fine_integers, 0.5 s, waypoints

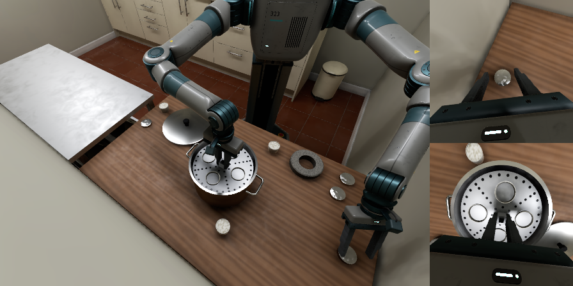R 667 -200 937, 0 0 -100, -44 -90 0, 23. L 891 257 863, 50 4 -87, 8 -100 0, 73. Base. Camera 1054 -147 1586, -59 -12 -80, -16 99 -4
66682,-20010,93688,30603,-7040,-20,2294,89133,25651,86286,-30163,-1232,-8025,7343,0,0,0

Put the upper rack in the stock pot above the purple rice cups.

66638,-20044,89768,30596,-7045,-66,3994,89132,25625,86292,-30160,-1226,-8026,7343,-5,5,1
